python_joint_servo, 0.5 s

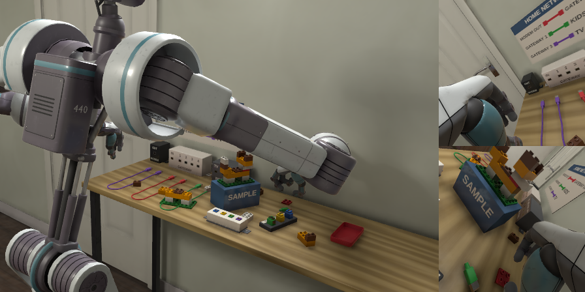R joints 72 37 -68 69 97 -54 -73, 806 -175 829, 20 1 -98, 9 100 3, 24, tips 24 27 133, 25 89 135, 8 55 93. L joints -11 75 -5 134 -1 -67 90, 507 454 926, 30 15 -94, -85 -41 -33, 30, tips 21 -33 153, 30 -83 155, 6 -83 155. Torso joints 529. Base. Camera -745 -894 1547, 79 53 -31, 57 -82 5
right.servo_j([1.253, 0.651, -1.187, 1.213, 1.698, -0.935, -1.270])
right.gripper.move(0.024)
right.move_thumb(0.024, 0.027, 0.133)
right.move_index(0.025, 0.089, 0.135)
right.move_middle(0.008, 0.055, 0.093)
left.servo_j([-0.197, 1.308, -0.090, 2.339, -0.025, -1.173, 1.569])
left.gripper.move(0.030)
left.move_thumb(0.021, -0.033, 0.153)
left.move_index(0.030, -0.083, 0.155)
left.move_middle(0.006, -0.083, 0.155)
torso.move(0.529)
base.move(0.000, 0.000, 0.000)

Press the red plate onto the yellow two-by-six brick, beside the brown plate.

right.servo_j([1.291, 0.507, -1.194, 0.937, 1.764, -1.104, -1.324])
right.move_index(0.025, 0.089, 0.134)
right.move_middle(0.008, 0.055, 0.092)
left.servo_j([-0.199, 1.308, -0.089, 2.340, -0.026, -1.173, 1.570])
left.move_thumb(0.021, -0.033, 0.154)
left.move_middle(0.006, -0.084, 0.155)
